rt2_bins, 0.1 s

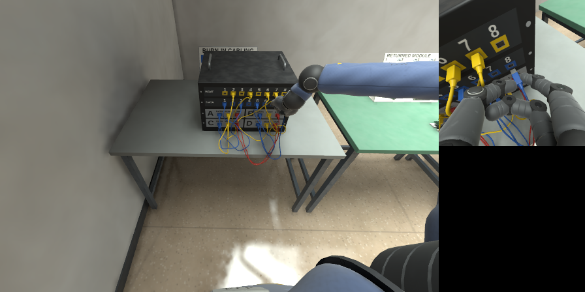R 836 -518 1005, 68 -29 -68, -61 -73 -30, 0, tips 0 -1 170, 15 24 177, -15 -24 120. Base. Head -14 46. Camera 134 -28 1571, 67 -16 -72, -24 -97 0

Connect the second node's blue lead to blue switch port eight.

0 128 128 128 128 128 128 255 128 128 128 128 128 128 128 128 128 128 128 128 128 128
